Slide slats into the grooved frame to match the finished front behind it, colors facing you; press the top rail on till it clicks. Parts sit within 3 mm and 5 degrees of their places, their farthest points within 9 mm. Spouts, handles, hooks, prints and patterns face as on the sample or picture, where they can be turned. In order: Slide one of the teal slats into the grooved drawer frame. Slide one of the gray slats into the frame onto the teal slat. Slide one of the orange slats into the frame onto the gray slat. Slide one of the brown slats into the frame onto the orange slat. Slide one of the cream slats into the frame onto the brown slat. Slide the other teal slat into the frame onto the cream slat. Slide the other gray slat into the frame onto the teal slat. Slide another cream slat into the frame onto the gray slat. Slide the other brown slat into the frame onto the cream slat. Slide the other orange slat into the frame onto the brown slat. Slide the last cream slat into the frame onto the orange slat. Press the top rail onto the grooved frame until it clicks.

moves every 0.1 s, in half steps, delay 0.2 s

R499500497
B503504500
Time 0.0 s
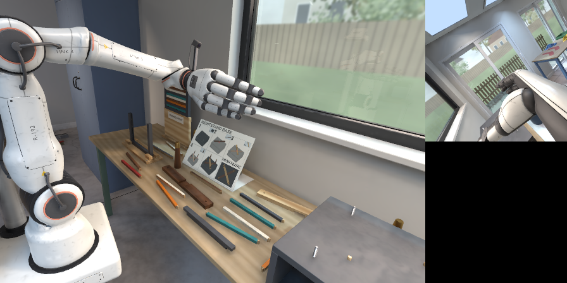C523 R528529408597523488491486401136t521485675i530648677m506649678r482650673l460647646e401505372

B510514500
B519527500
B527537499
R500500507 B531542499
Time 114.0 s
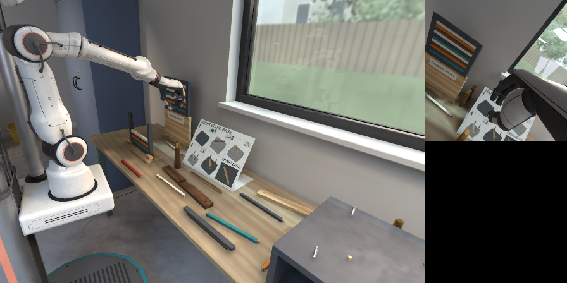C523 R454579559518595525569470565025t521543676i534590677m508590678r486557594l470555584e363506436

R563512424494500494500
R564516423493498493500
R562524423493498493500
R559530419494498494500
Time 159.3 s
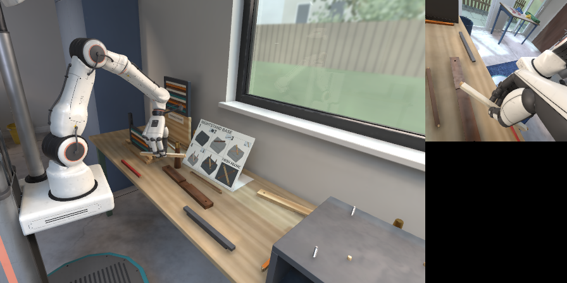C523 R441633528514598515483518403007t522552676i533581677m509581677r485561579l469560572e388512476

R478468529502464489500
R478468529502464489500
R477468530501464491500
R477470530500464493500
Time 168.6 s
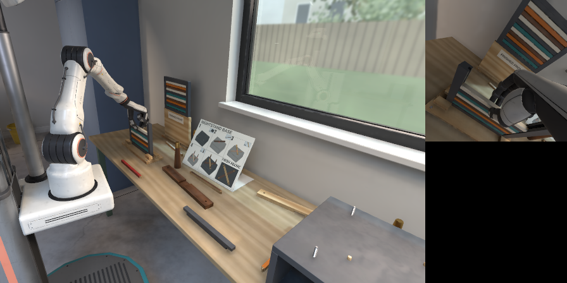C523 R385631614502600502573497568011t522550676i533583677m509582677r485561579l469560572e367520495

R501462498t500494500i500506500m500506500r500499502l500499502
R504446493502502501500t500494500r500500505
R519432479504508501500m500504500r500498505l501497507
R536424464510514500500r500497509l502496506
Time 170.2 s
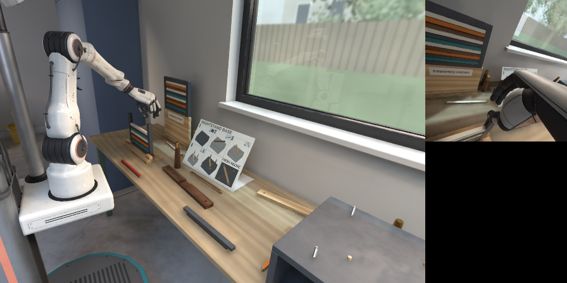C523 R412602590508596528599490506026t521543676i533590678m509590678r486557594l470555584e370508469

R545506463507536507500
R546510464504536508500
R548514465502536508500
R547514466502538508500
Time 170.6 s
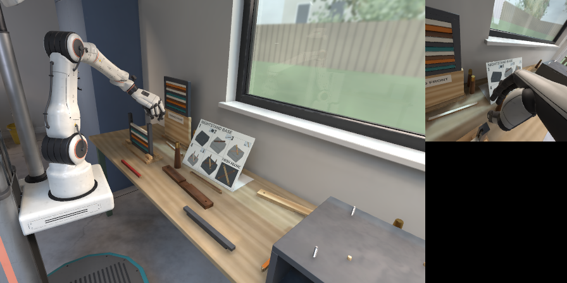C523 R422603583511594532597496478026t521543676i533590678m509590678r486557594l470555584e371508469

R545518465502538508500
R545518465503536507500
R545520465503536507500
R544522467502536508500
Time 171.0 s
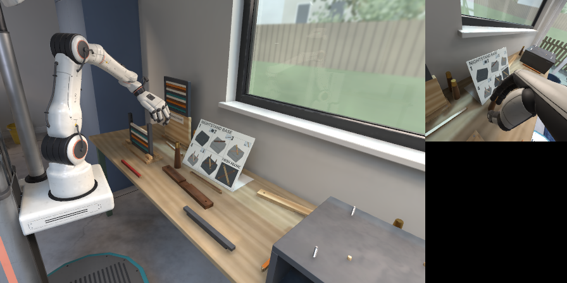C523 R432607576514594531588503452026t521543676i533590678m509590678r486557594l470555584e374509473

R544522467503536509500
R544524467504536508500
R542524466504536508500
R542524466503536507500
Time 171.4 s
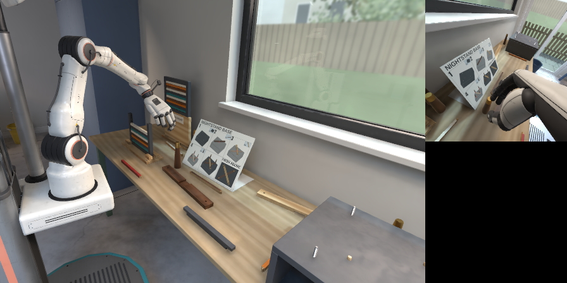C523 R442612569516594529571510430026t521543676i533590678m509590678r486557594l470555584e378511477

R542522466503536507500
R540524466504536508500
R541524465504536508500
R541522465506536506500
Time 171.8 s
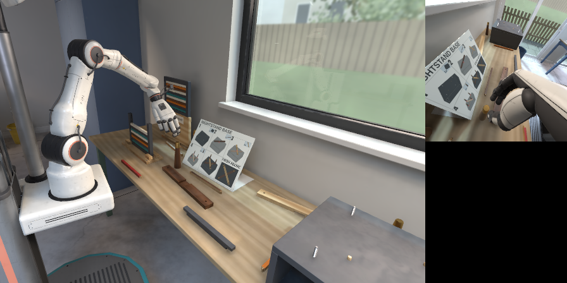C523 R451617562518595527548515413026t521543676i533590678m509590678r486557594l470555584e383514481

R540522466506536506500
R540522466504534508500
R538524465504534508500
R538524465503536509500
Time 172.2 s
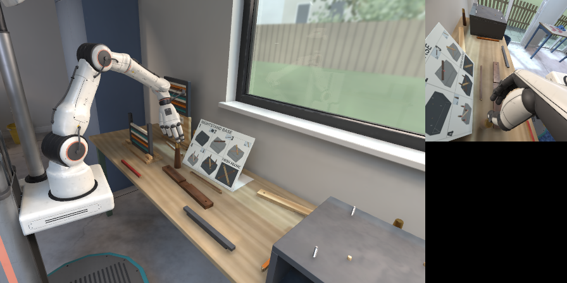C523 R460623555520594526521521405026t521543676i533590678m509590678r486557594l470555584e389516484

R538522468500536510500
R538522468500536510500
R537522467499534512500
R537522467497534512500
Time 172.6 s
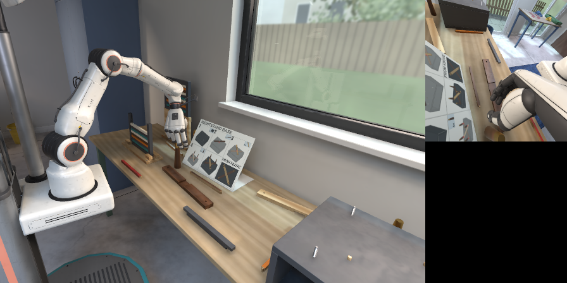C523 R468628548520596521493523403026t521543676i533590678m509590678r486557594l470555584e397521488

R536522469497534512500
R535522470497534512500
R536524469497534512500
R538526468495534511500
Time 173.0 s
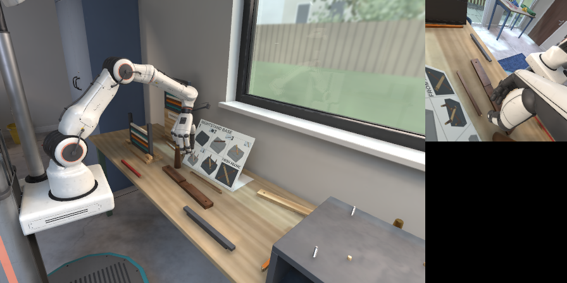C523 R476634541516598514465519408026t521543676i533590678m509590678r486557594l470555584e408528491

R542530466494534513500
R547532462493532514500
R556540453493530514500
R559546448491528513500
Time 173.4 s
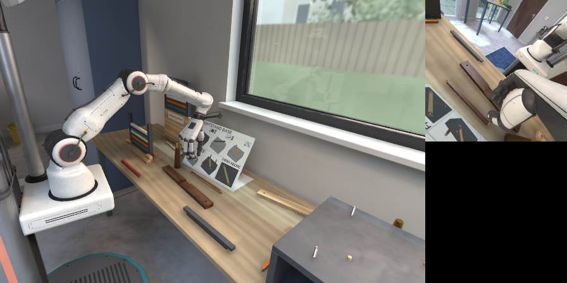C523 R484640534508599506441510420026t521543676i533590678m509590678r486557594l470555584e420539493

R555546450493520510500
R547540459496512507500
R535528470
R520516482
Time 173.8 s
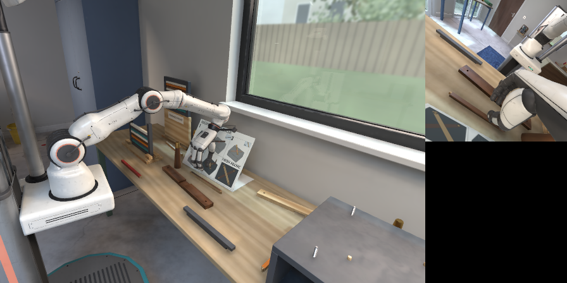C523 R496649524499600500427499432026t521543676i533590678m509590678r486557594l470555584e435557493

R508504491499500497500
R502500497
hold
hold
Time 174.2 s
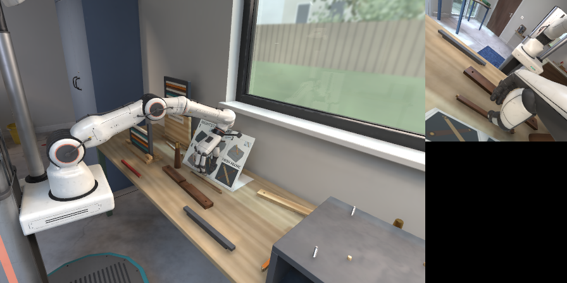C523 R500653520498600499425498433026t521543676i533590678m509590678r486557594l470555584e439563492

hold
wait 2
R496498499
hold
hold
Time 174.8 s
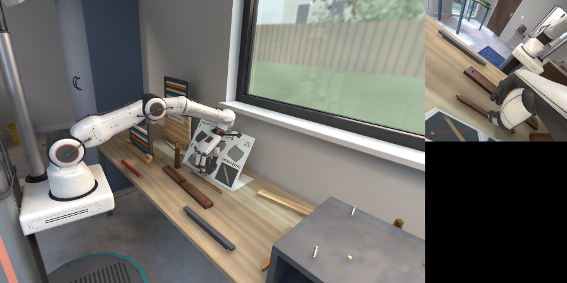C523 R500653520499600499426498433026t521543676i533590678m509590678r486557594l470555584e439563492

R499498497
hold
R498504499
R498512499501500498500
R496526499505502496500
R493540500509502490500
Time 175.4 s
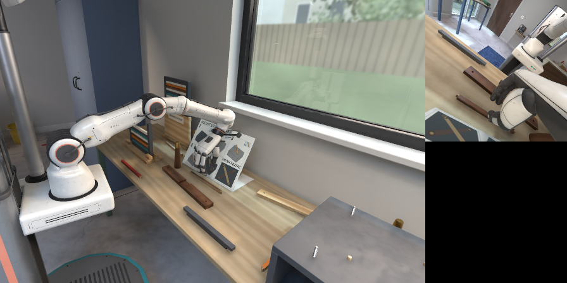C523 R500653521499600499426498433026t521543676i533590678m509590678r486557594l470555584e439563492

R493548503511504488500
R493550503508504491500
R497542501
R498528499503500499500
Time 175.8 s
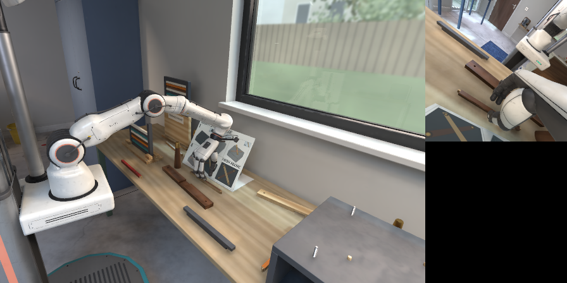C523 R499662521505600504424506435026t521543676i533590678m509590678r486557594l470555584e437559491

R500512500
hold
hold
hold
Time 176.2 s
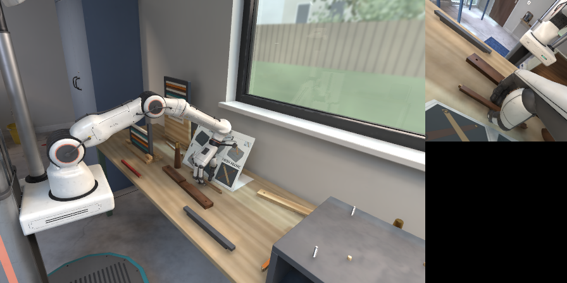C523 R499669522506600505424508436026t521543676i533590678m509590678r486557594l470555584e438561491

R499502497
R499506497
hold
Ri501501501m499500500
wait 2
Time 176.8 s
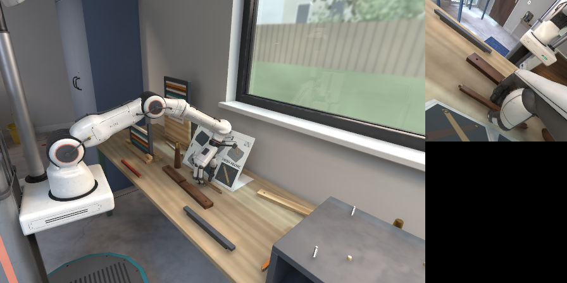C523 R499669522506600506424508436026t521543676i533589677m509590678r486557594l470555584e438561491

R498506496t500505500i500497500m500494500
R496506495t500510500i500491500m500489500
Rt501504499i500499500m500498499
Rt502515496i499492498m500494497r500500497l501501497
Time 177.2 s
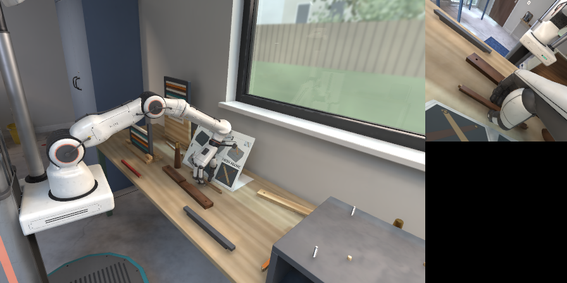C523 R499669521506600505424508436020t521546676i534587678m509586678r486557594l470555584e438561491

Rt503527490i498487495m500488494r500500496l501501496
Rt504533486i497482493m499483492r500500496
Rt503531487i497483494r500500496l501501496
Rr500500496
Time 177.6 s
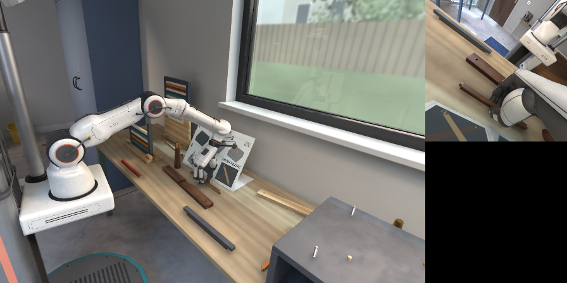C523 R499670521506600505424508436008t522553675i534582677m509583677r486557590l470556581e438561491

R498496499i497483494r500501496l501501497
R498486499r500501496l500501497
R498466499
R494446501501498498500r500501496l500501497
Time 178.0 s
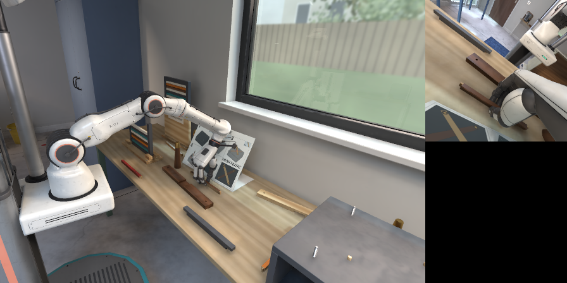C523 R499669521506600505424508436007t522554675i534582677m508582677r486558586l470557577e438561491

R477430509502492497500
R459422518502484494500r500501497l500501497
R443424527503476492500
R438436531502470489500r499502498
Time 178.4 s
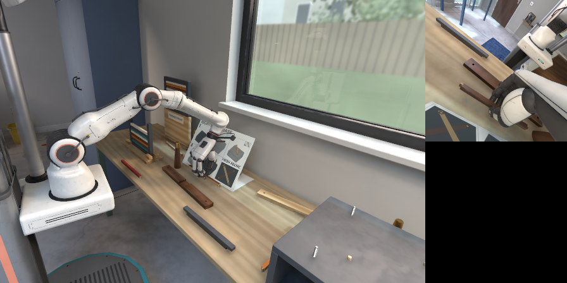C523 R496657523508599507427511432007t522554675i534582677m508582677r486559581l469559574e434553490

R442450528502466489500
R447460525502466489500
R452466521500466490500
R455468520500466490500
